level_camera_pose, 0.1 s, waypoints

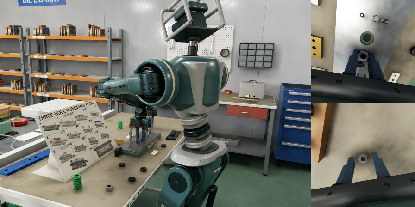R -38 537 1772, 0 100 0, 97 0 26, 40. L -75 518 1451, -1 100 0, 94 0 -35, 22. Base. Camera 561, 1 21 98, 100 -2 0
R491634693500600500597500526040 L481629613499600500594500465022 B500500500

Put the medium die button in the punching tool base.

R491634693500600501596499528000 L481630613500600499594500465034
